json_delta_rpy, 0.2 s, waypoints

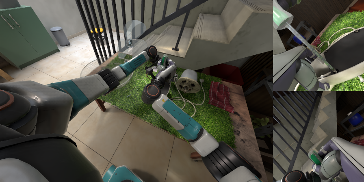R 616 154 275, 80 60 0, 58 -79 19, 14, tips 15 32 121, 21 62 123, 5 60 122, -12 60 119, -27 59 108. L 697 130 94, 20 -15 -97, -13 97 -18, 71, tips 15 -6 122, 21 -96 121, 4 -88 123, -13 -86 120, -28 -88 105. Camera 175 42 544, 53 35 -77, 55 -84 0

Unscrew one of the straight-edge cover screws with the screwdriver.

{"right": {"position": {"x": 0.2, "y": 0.3, "z": -1.3}, "rotation": {"roll": 1.8, "pitch": 0.2, "yaw": -10.0}, "grip": 0.00, "thumb": {"thumb_x": -1.1, "thumb_y": 24.9, "thumb_z": -11.5}, "index": {"index_x": 0.0, "index_y": -16.5, "index_z": -5.1}, "middle": {"middle_x": 0.1, "middle_y": -3.0, "middle_z": -1.4}, "ring": {"ring_x": 0.3, "ring_y": -4.5, "ring_z": -1.3}}, "left": {"position": {"x": 0.0, "y": 0.3, "z": -1.2}, "rotation": {"roll": 0.0, "pitch": 0.0, "yaw": 0.1}, "grip": 0.60, "thumb": {"thumb_x": 2.5, "thumb_y": -15.0, "thumb_z": -1.0}, "index": {"index_x": 0.3, "index_y": 5.1, "index_z": 1.0}, "middle": {"middle_x": 0.3, "middle_y": 7.0, "middle_z": -0.2}, "ring": {"ring_x": 0.2, "ring_y": 1.1, "ring_z": 0.0}, "little": {"little_x": 0.1, "little_y": 0.0, "little_z": 0.3}}}
